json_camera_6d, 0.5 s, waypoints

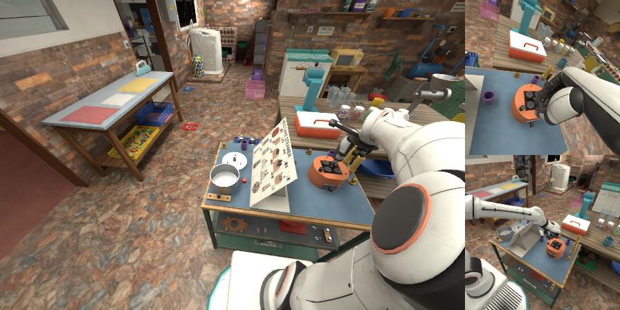R 467 13 687, -5 66 75, 67 -53 52, 6, tips 20 51 177, 34 78 178, 9 78 177, -15 61 80, -31 59 72. Base. Camera 730, 0 -71 -70
{"arm": {"position": [0.467, 0.013, 0.687], "rotation": [-0.739, -0.532, 0.414, 0.672, -0.532, 0.516], "gripper": 0.006, "thumb": [0.020, 0.051, 0.177], "index": [0.034, 0.078, 0.178], "middle": [0.009, 0.078, 0.177], "ring": [-0.015, 0.061, 0.080], "little": [-0.031, 0.059, 0.072]}, "base": [0.000, 0.000, 0.000]}

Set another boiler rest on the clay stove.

{"arm": {"position": [0.564, 0.056, 0.739], "rotation": [-0.806, -0.500, 0.318, 0.587, -0.603, 0.540], "gripper": 0.000, "thumb": [0.023, 0.066, 0.172], "index": [0.032, 0.068, 0.175], "middle": [0.008, 0.073, 0.175], "ring": [-0.015, 0.061, 0.079], "little": [-0.030, 0.059, 0.072]}, "base": [0.000, 0.000, 0.000]}
